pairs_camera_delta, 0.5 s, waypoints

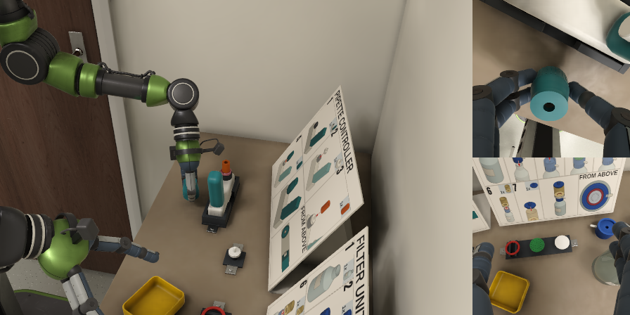R -154 197 702, 73 63 25, -25 59 -77, 126, tips 0 -75 146, 12 74 147, -12 74 147. L -112 80 1192, -1 79 61, 15 60 -78, 31, tips 0 25 144, 12 -24 146, -12 -23 146. Base. Camera 828, 1 -80 -60

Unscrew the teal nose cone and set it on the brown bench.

R: position x=+0 y=+0 z=+0 index index_x=+0 index_y=+0 index_z=+0 middle middle_x=+0 middle_y=+0 middle_z=+0 | L: position x=+2 y=+20 z=+12 rotation rx=-0.3 ry=+10.4 rz=+8.0 grip=+4 thumb thumb_x=+0 thumb_y=+3 thumb_z=+0 index index_x=+0 index_y=-2 index_z=+0 middle middle_x=+0 middle_y=-2 middle_z=+0
